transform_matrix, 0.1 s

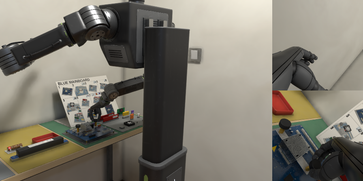R 423 -82 876, 2 -1 -100, 96 28 2, 18, tips 11 24 104, 20 54 105, 5 55 105, -9 36 47, -18 35 43. L 582 73 1306, -12 -98 17, -96 7 -27, 81, tips 13 10 103, 18 -89 104, 3 -89 105, -11 -90 102, -24 -88 86. Base. Camera -621 763 1330, 64 -74 -21, -75 -66 2
right matrix: -0.280 0.960 0.018 0.423 0.960 0.280 -0.007 -0.082 -0.012 0.015 -1.000 0.876; gripper: 0.018; thumb: 0.011 0.024 0.104; index: 0.020 0.054 0.105; middle: 0.005 0.055 0.105; ring: -0.009 0.036 0.047; little: -0.018 0.035 0.043
left matrix: -0.256 -0.959 -0.120 0.582 0.200 0.069 -0.977 0.073 0.946 -0.275 0.174 1.306; gripper: 0.081; thumb: 0.013 0.010 0.103; index: 0.018 -0.089 0.104; middle: 0.003 -0.089 0.105; ring: -0.011 -0.090 0.102; little: -0.024 -0.088 0.086
base: 0.000 0.000 0.000

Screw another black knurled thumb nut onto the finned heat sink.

right matrix: 0.010 1.000 0.024 0.422 1.000 -0.010 -0.021 -0.083 -0.021 0.025 -0.999 0.875; gripper: 0.004; thumb: 0.011 0.025 0.104; index: 0.019 0.053 0.105; middle: 0.004 0.054 0.105; little: -0.018 0.034 0.043
left matrix: -0.256 -0.959 -0.120 0.583 0.200 0.068 -0.977 0.074 0.946 -0.274 0.174 1.306
